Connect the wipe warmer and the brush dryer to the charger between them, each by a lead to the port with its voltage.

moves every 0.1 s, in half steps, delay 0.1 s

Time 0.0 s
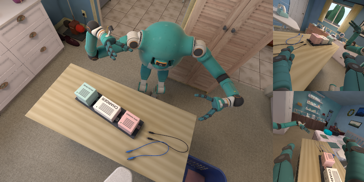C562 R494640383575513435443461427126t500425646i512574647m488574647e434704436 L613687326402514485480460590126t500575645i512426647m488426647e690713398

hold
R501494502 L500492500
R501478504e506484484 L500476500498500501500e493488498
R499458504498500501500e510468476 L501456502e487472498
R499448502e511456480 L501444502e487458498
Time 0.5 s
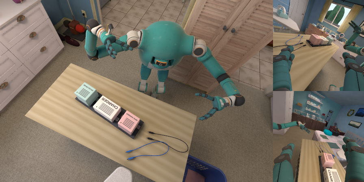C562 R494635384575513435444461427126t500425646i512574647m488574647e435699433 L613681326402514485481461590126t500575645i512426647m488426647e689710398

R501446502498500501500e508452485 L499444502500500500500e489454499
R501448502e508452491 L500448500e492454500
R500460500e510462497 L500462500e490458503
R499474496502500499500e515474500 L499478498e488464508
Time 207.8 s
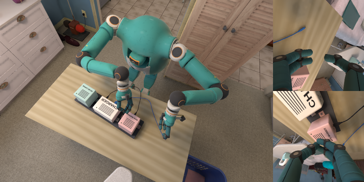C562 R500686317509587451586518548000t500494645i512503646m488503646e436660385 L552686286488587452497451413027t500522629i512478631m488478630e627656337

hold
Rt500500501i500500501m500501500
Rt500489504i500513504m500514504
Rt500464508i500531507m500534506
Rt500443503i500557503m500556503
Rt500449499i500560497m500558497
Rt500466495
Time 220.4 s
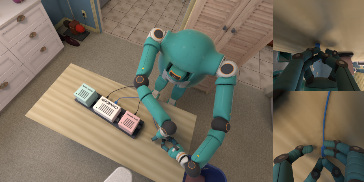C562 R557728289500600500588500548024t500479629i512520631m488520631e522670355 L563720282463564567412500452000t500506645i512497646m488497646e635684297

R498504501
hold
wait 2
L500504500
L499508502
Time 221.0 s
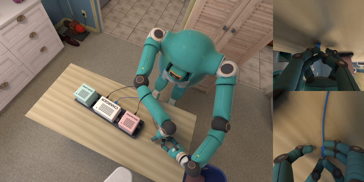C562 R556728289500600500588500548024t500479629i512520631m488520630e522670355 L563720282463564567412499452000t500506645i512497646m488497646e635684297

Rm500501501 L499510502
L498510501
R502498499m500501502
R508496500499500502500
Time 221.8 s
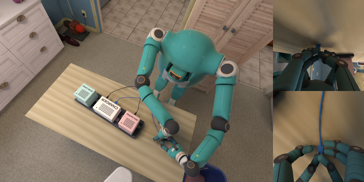C562 R560728289496600498588504548025t500479629i512520631m488521632e524670355 L562721282463564567412499453000t500506645i512497646m488497646e635685297

R502516499
R500514500
R498508501
R498508499
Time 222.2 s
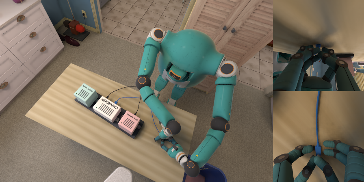C562 R560730289496600497588505548024t500479629i512519630m488519630e525671355 L562721283463564567412499452000t500506645i512497646m488497646e635685298

Rm500501501
Ri500502501
Rt500504500i500497501m500497501
R498504499t500505500i500496501m500496501
R498502499t500505500
R496500499t500504500i500496501m500496501
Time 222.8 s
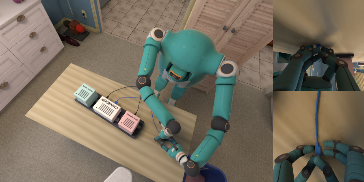C562 R561730289496600498588505548018t500482630i512517630m488517630e525671355 L562721283463564567412499452000t500506645i512497646m488497646e635685297

Rt500503500i500496501m500496501
Rt500503500i500496501m500495501
Rt500498500i500495500m500495500
Ri500495500m500499500
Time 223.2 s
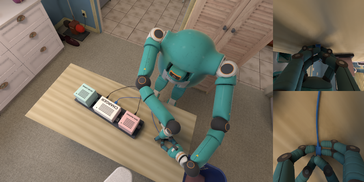C562 R560730289496600497588505548011t500485630i512512631m488513631e524671355 L562721282463564567412499453000t500506645i512497646m488497646e635685297

Ri500495500
Ri500495500
Rt500502500i500500499m500499500
Rt500504498i500499499m500497499
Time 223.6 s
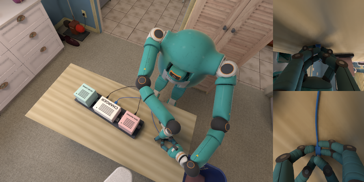C562 R560730289496600497588505548011t500482630i512507631m488512631e524671355 L562721282463564567412499452000t500506645i512498646m488497646e635685297

Rt500506497i500499498m500496498
Rt500506497i500497498m500495498
hold
Ri500497499m500494498
Ri500496499
L502504499
Rt500505498 L505496494
L509484487499498498500
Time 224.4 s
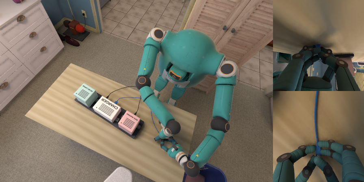C562 R560730289496600497588505548007t500485629i512507630m488512631e524671355 L562721282463564567412499452000t500506645i512498646m488497646e635685297

L513468479496494495500
R500500500 L516458478491490490500
R500490500 L517460480485484486500i500501499
R500478500 L514468485482478482500
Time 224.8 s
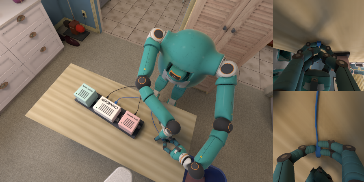C562 R560730289496600498588505548007t500485629i512507630m488511631e524670355 L565714278463569562415502447000t500506645i512497646m488497646e640680295

R501460504498502499500 L514472490480476483500
R500448508493506498500 L514472492480476483500
R500442513486514496500 L514472492481474485500
R499438517482522495500 L514470490481472485500e532486496
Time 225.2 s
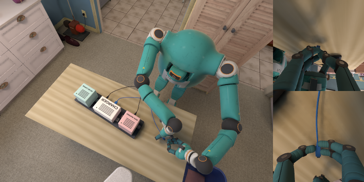C562 R560720290496600494589506544007t500485629i512507630m488511631e518667356 L569708275463582544426503432000t500506645i512497646m488497646e649676294

R498440521479526492500 L514472492481472487500
R499440525478526490500 L515472493480472489500
R500442527480524489500 L517472493481472491500
R500444527480524489500 L517472493481472491500
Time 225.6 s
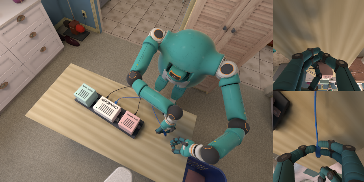C562 R560707294500597478596506526007t500485629i512507630m488511631e508665360 L572702273464590523442498418000t500506645i512497646m488497646e656673293

R499444530479524487500e465504521 L517474495481472493500
R499444532479522485500 L518474497480472496500
R500446534479522485500 L518474497480472496500
R500446534481522485500 L518474497480470498500
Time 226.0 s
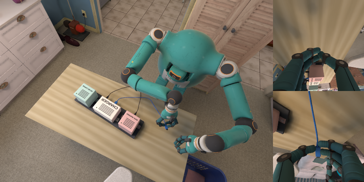C562 R560695301504592462600499508007t500485629i512507630m488511631e500666365 L576696271465594501461486409000t500506645i512497646m488497646e662668293

R499446532483520486500 L518472497479470500500
R499452530488516489500 L518474497480472502500
R501462525494508494500 L520474496480472502500
R501476516 L520476496480470504500
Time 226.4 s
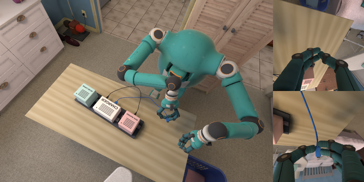C562 R560683307506587451599490495007t500485629i512507630m488511631e496664367 L580690270467592479482472406000t500506645i512497646m488497646e667665294

R500488508 L518474499478472504500
L520476498479472506500
L522472497481474508500
L525470499483478507500
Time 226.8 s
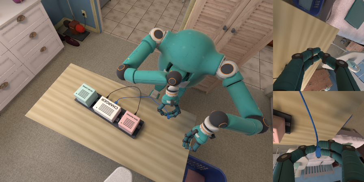C562 R560681309506587450599490495007t500485629i512507630m488511631e496663367 L584684269470586458504457410000t500506645i512497646m488497646e671662294

L524472497489488503500
L518478499496496501500
L510488499
hold
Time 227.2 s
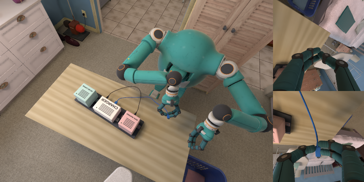C562 R560681309506587451599490495007t500485629i512507630m488511631e496663367 L589679269471582450512451414000t500506645i512497646m488497646e674660295

hold
hold
B501498498
B502494496
B503490493
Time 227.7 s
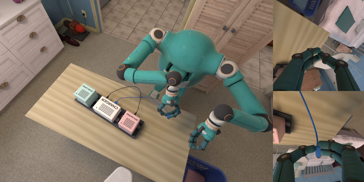C562 R560681309506587451599490495007t500485629i512507630m488511631e495663368 L588679269471582450511451413000t500506645i512497646m488497646e673660295

B504487490
B505483486
B506479484
B507476482
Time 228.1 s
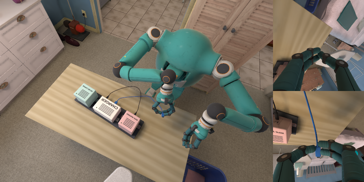C562 R549681312504587450599490492007t500485629i512507630m488511631e486663374 L576679271469582451508451413000t500506645i512497646m488497646e661660294

B508473479
B508470477
B509467475
B510466473
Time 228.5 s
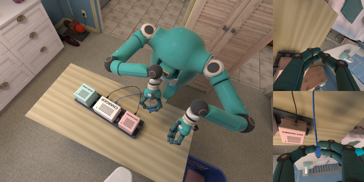C562 R531681319501587450598490485007t500485629i512507630m488511631e470663386 L555679276466582453503451413000t500506645i512497646m488497646e639660294

B510464472
B510463471
B511462471
B511461470
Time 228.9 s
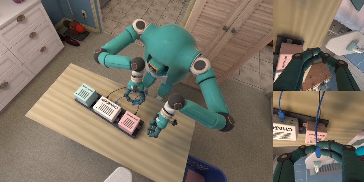C562 R507681331497587450597490477007t500485629i512507630m488511631e452663402 L527679286463582456495451413000t500506645i512497646m488497646e613660296

B511461470
L500500500 B511462470
B511463471
B510463472
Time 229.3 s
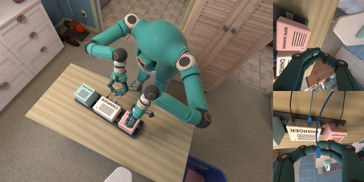C562 R482681345493587451594490468007t500485629i512507631m488511631e435663421 L499679298459582460487451414000t500506645i512497646m488497646e585660301

B509465473
B509468475
B509470477
B508472479
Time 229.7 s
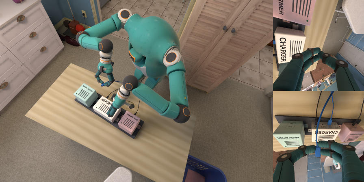C562 R462681359489587451591490461007t500485629i512507631m488511631e421663438 L475678311456582463480451415000t500506645i512497646m488497646e562660307

B507475481
B506479483
B505483486
B504486489
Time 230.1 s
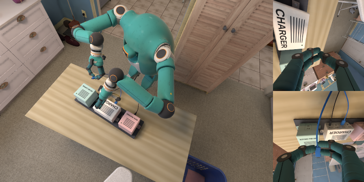C562 R449681370486587452589490456007t500485629i512507631m488511631e413663450 L459679321454582466476451416000t500506645i512497646m488497646e547660311

B504490492
B502494495
hold
hold
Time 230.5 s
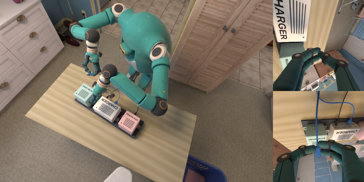C562 R444681374485587453588490454007t500485629i512507631m488511631e411663454 L452679325453582467474451417000t500506645i512497646m488497646e542660313

hold
hold
hold
hold
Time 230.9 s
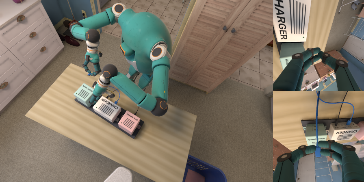C562 R444681374485587453588490454007t500485629i512507631m488511631e411663454 L453679325453582467474451417000t500506645i512497646m488497646e542660313

hold
R502512501502500499500 L500504506502498501500
R504526505508500498500 L498510513507494502500
R507544508518500497500 L497514518512486505500
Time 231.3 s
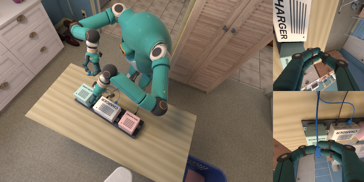C562 R445683374485587454588490454007t500485629i512507631m488511631e411665454 L453679326453582468475452416000t500506645i512497646m488497646e541661313

R507560510527502494500 L498516521519478509500
R509572510533502492500e513510479 L498516521522476510500
R509576508538500493500e512494478 L496516522523476508500
R505576503538500493500e517498474 L496518522523474508500
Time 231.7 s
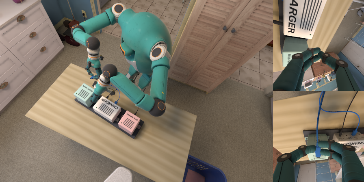C562 R446697377489596473587496451007t500485629i512507631m488511631e413666450 L452683331453583472491464407000t500506645i512497646m488497646e539665314

R504578499535502491500e519500471 L496518522521474508500
R500580494527502494500e516500476 L496520522521476508500
R495572489518500497500 L498518521523476508500
R494552487510500497500 L498518521523474506500
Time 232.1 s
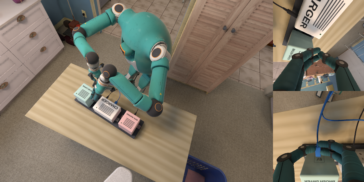C562 R446714377494600497587504451007t500485629i512507630m488511631e417667444 L452687336452585477511480403000t500506645i512497646m488497646e538669315

R493536490 L498522521523474506500
R496516493 L496524520521476506500
L497526518518480505500
L498524513511488503500
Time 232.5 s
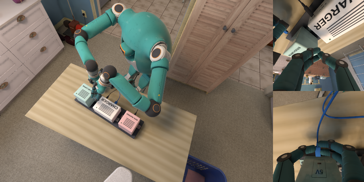C562 R446720375495600500587504451007t500485629i512507630m488511631e418669443 L451692340453586482530497405000t500506645i512497646m488497646e536675316

L500522508
L501514504
hold
hold
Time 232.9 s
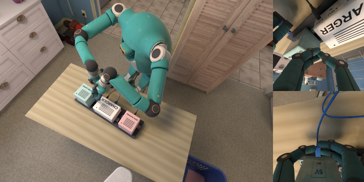C562 R446720375495600499587504451007t500485629i512507630m488511631e418669443 L451696342452586483533500406000t500506645i512497646m488497646e537677317

hold
hold
R496500493t500509496i500494497m500493497
R493500485501502502500t500510495i500493496m500492496
R494500481
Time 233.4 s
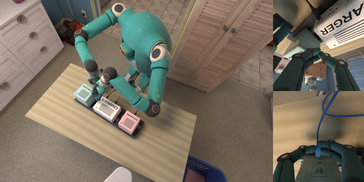C562 R445720373494600499587505450006t500486629i512507631m488511631e419669442 L451695342452586483533500406000t500506645i512497646m488497646e537677317

R495500485502500501500m500491496
R497500490
R498500499500500500500
R500500500
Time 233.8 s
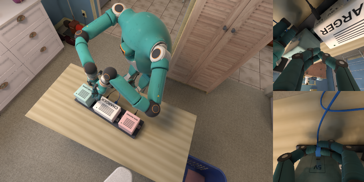C562 R444720371494600501586506450006t500486629i512507631m488511631e420668440 L451695342452586483533500406000t500506645i512497646m488497646e537677317

R500500500
hold
hold
L493490498499502498500
R500500500499500498500 L484482494499504498500
